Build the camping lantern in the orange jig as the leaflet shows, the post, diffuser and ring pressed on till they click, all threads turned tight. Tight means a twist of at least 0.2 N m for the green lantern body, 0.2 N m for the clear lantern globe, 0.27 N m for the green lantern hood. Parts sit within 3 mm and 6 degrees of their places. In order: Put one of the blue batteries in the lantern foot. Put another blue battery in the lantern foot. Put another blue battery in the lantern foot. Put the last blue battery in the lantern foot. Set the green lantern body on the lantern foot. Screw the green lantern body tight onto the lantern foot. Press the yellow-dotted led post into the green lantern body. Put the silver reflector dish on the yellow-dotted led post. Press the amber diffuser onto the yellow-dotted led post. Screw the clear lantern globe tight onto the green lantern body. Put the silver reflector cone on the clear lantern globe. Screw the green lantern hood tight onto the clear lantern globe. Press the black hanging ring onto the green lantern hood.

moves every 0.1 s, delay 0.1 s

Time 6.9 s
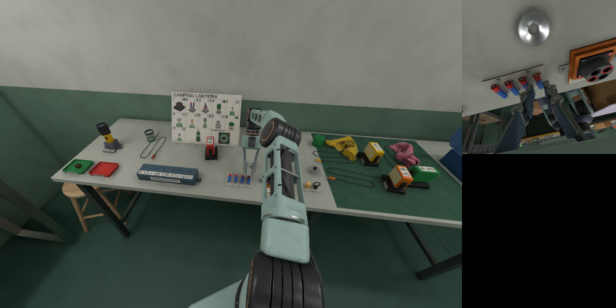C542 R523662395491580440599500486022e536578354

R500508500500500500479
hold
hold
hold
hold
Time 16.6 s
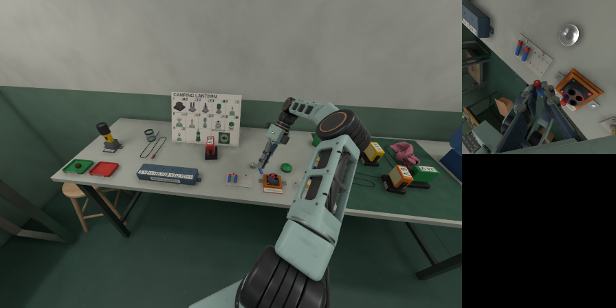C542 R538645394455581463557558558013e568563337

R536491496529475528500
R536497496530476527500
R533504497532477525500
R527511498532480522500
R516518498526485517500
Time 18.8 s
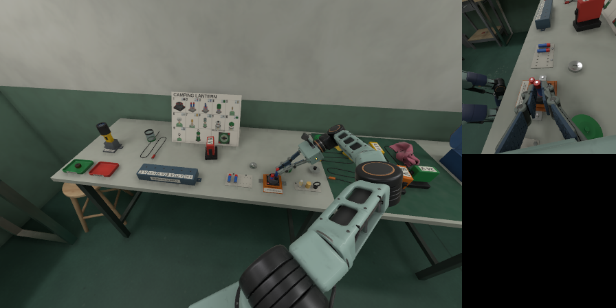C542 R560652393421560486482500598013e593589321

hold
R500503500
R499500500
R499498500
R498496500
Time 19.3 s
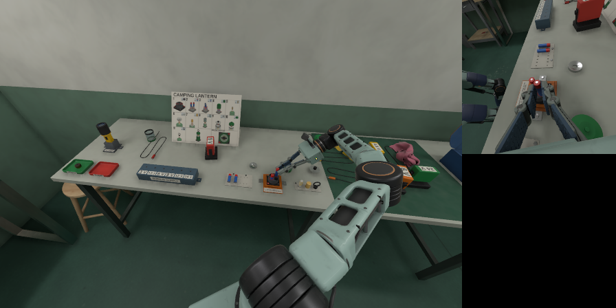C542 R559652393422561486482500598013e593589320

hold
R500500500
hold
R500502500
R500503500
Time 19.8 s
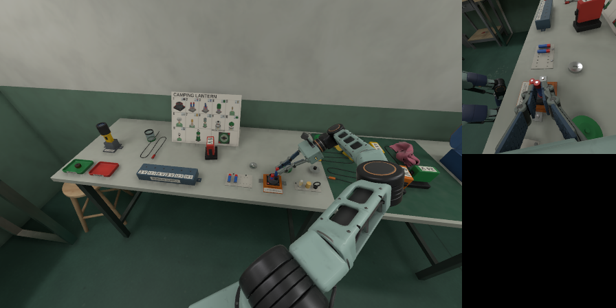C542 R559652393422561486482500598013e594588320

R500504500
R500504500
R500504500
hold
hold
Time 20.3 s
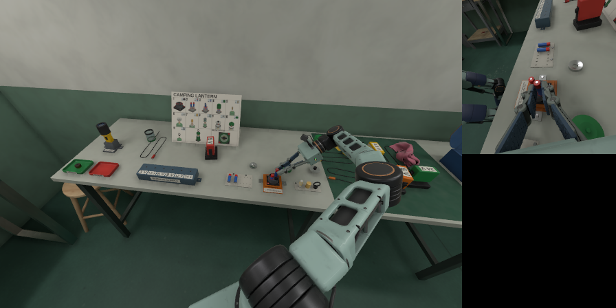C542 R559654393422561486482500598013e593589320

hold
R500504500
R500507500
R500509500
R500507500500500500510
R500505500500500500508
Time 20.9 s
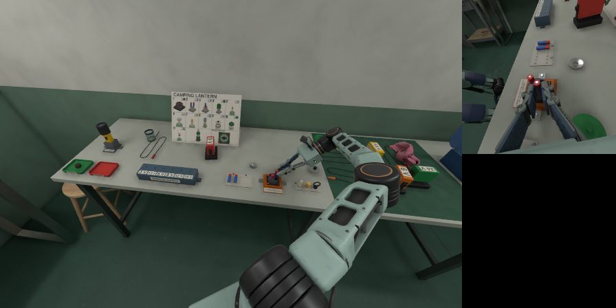C542 R559656393422560486482500598013e593591321

hold
hold
R500500500
R500496500e502501497
R499490500
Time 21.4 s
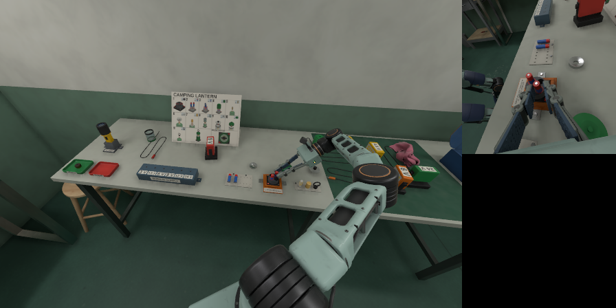C542 R559657393422560486482500598021e593592321

R498481500499504498500
R495476500497508494500
R488479500495515489500
R478486500493521485500
R469492498493526484500
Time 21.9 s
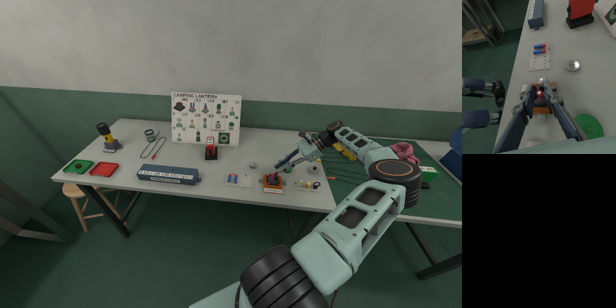C542 R556649393426567492495506600021e597580314

R464498498494529485500
R462501498496531487500
R461503498497532488500
R462506498499533490500
R463507498501532492500
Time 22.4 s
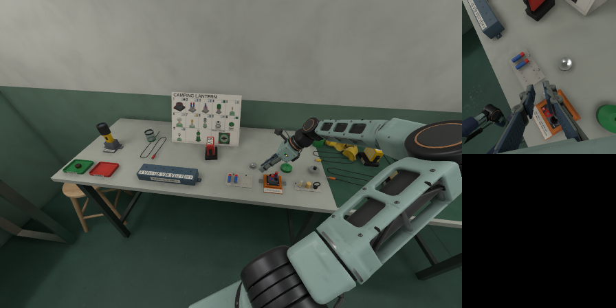C542 R537648392451585518550510586021e589547304

R469506498502528495500
R474505499503523497500
R476506499504521497500
R477505499504519498500
R479503499505518499500
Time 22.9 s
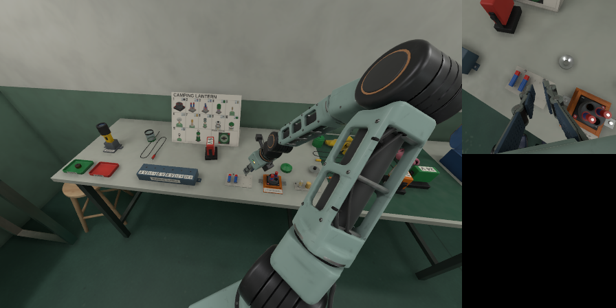C542 R520653390475588541586501551021e557523310

R481503499505517500500
R479504500505517500500
R476505500507519501500e444500508
R472506499509522501500e447505509
R473509497510523501500
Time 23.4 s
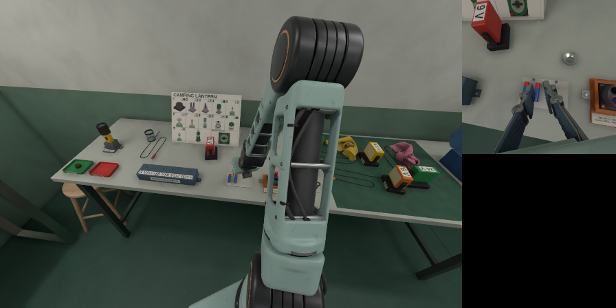C542 R509654390491582556598498518021e525517315

R475513497509521501500
R482514497507515501500
R491512498504508501500
R496508499
R498504500
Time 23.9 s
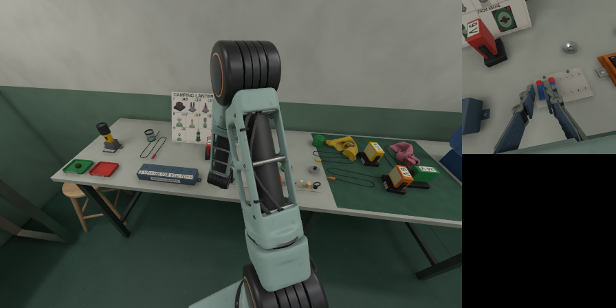C542 R499660389510574567599500486021e505524323

hold
hold
hold
R500502500
R501506500
R501510500
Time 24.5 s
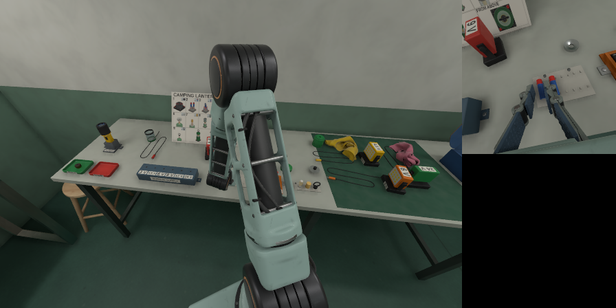C542 R498662389510574567599500486021e505525324

R501512499
R500510499
R500506500501500500479
R500503500
hold
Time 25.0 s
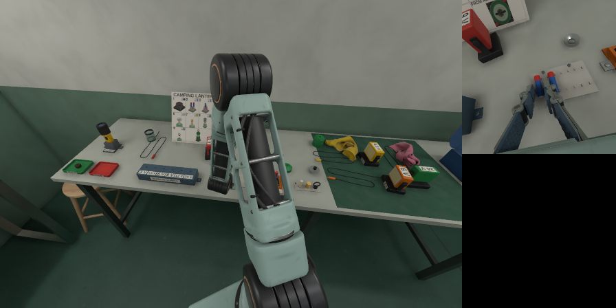C542 R498666389510573567599500486019e504529328

hold
hold
hold
R500500500
R500498500
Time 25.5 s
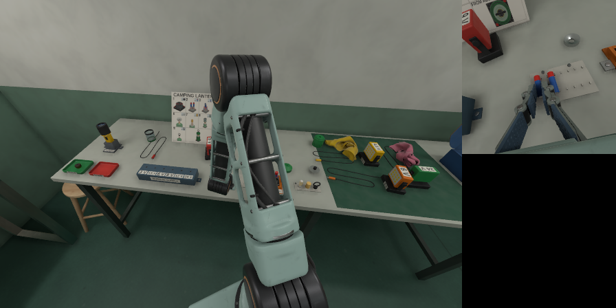C542 R499667389510573568599500486013e504530328

R501493500500500501500
R503485500500502503500
R507479499500505507500
R516477498500512516500
R525477498500518525500
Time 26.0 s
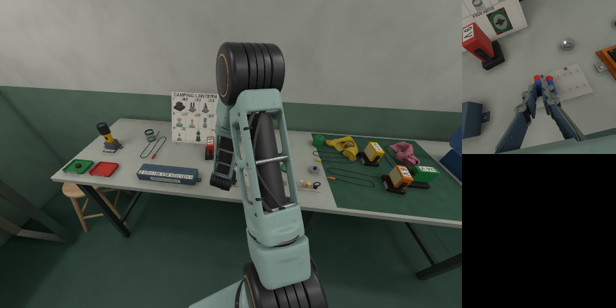C542 R501660388507574567598508480013e508525324

R530481498499520529500
R530485497499521530500
R530488496498521529500
R529489497497520528500
R529490497496520527500
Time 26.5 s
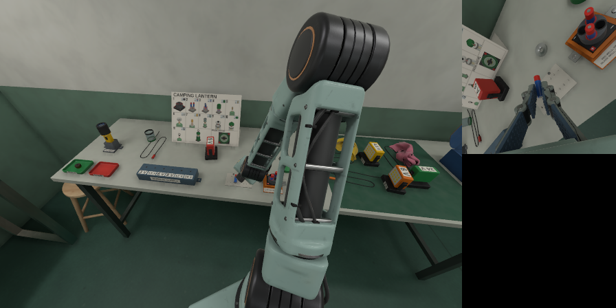C542 R516651387494576565566552446013e534517313

R529491498496521527500
R530492498495521527500
R530492497495520526500
R532491497494521527500
R535490497492524530500
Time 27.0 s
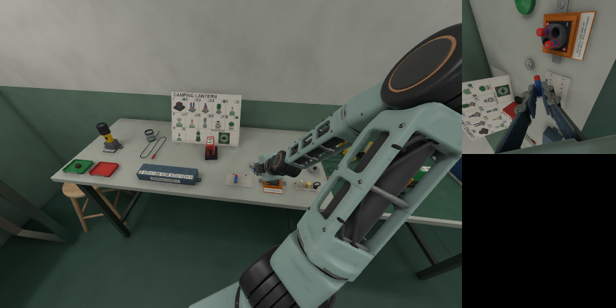C542 R531646385481576563510565425013e562519299

R539490496490525533500
R542493495488527535500
R541497496487527535500
R535505497486526534500
R526513497486522530500
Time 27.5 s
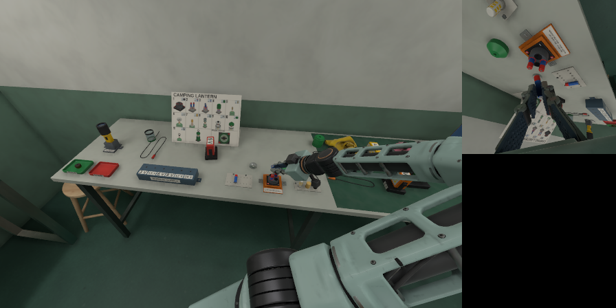C542 R552642383464571560439531427013e589535276

R517520498489516522500
R508520499493510512500
R502515499497505504500
R500508499
R500503500500500500500
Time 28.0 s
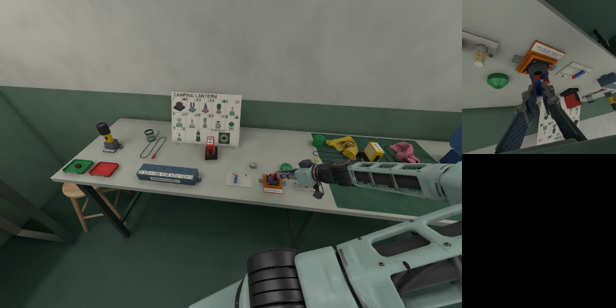C542 R558650382456568559420500440013e598546274

hold
hold
hold
R497502500
R495503501
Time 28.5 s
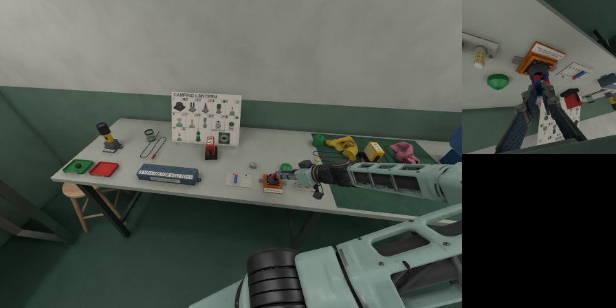C542 R558651383456568559420500440013e599547275

R496504501
R498503500
R499503500
R500504500
R501505500
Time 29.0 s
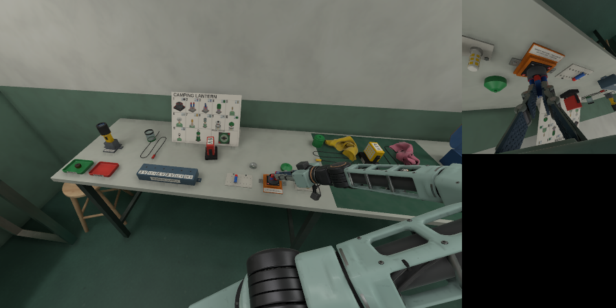C542 R556653383456568559420500440013e599548276

R500505500
hold
hold
hold
R500503500
R500506500
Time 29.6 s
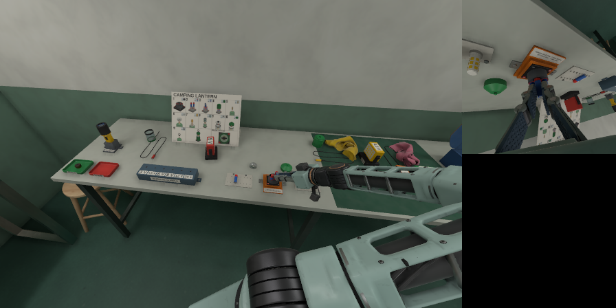C542 R556654383456568559420500440013e600549276

R501508500
R501507500500500500510
R500504500500500500508
hold
hold
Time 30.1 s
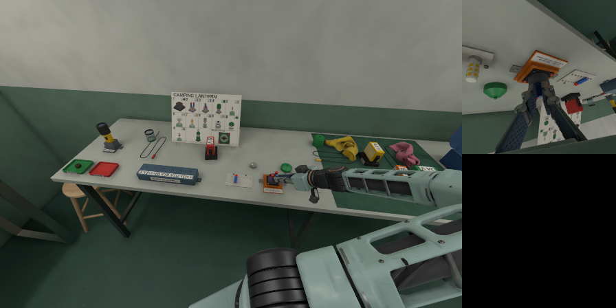C542 R556657383456568559420500440013e601552277

hold
hold
hold
hold
R500499500
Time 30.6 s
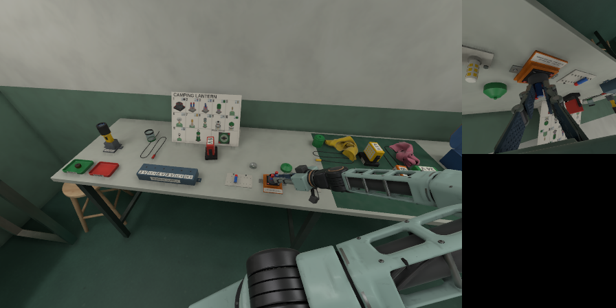C542 R556657383456568559420500440021e601552277

R500495500
R500490500500499499500
R499483500502496495500
R495477501505492490500
R487480502510485480500
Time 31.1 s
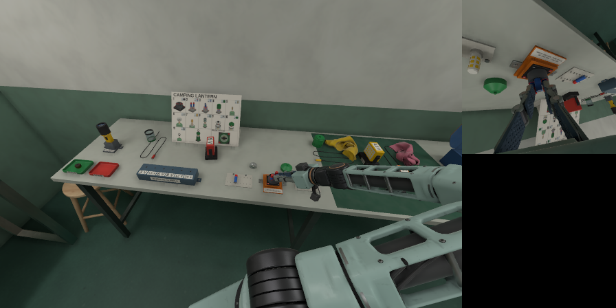C542 R556653383457569558422504438021e599548276

R478486503514478471500
R469493504516474465500
R464498504516471462500
R463503504514471462500
R464505504512471463500
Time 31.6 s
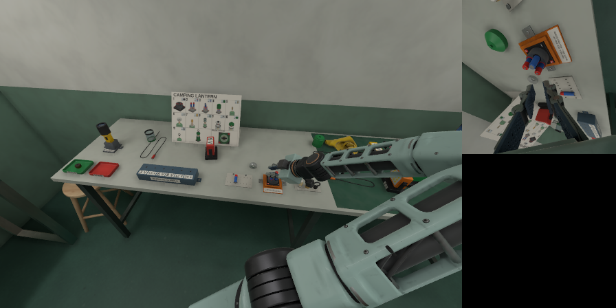C542 R543647384471574561469553421021e585532285

R463507504510470462500e437474546
R464508504509470461500e441484542
R464510503507470459500e445492540
R464511503505470459500e451500537
R465512502503471460500e452504534
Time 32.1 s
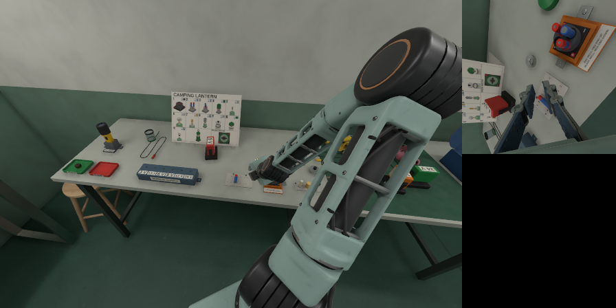C542 R524651386490575565555559440021e555521309

R467511502501473463500e446504529
R471511502500476468500e448506524
R475513502500480473500e456510522
R484513501500487482500
R491512500499494491500
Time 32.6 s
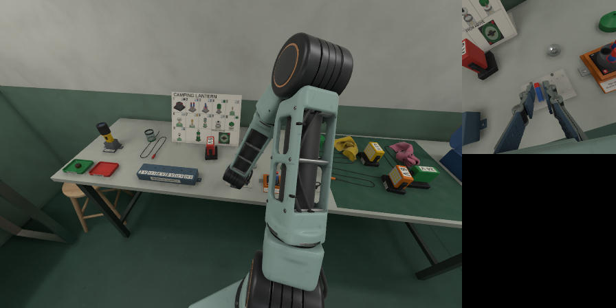C542 R508658388507574567598508480021e529524324

R497507500500498497500
hold
hold
R500500500
R500503500499500501500
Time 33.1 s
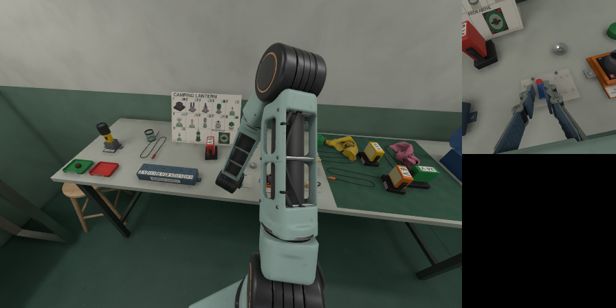C542 R506661388510573568599499486021e525527328

R501506501
R501510501
R501512500
R500510500
R500507500500499500479
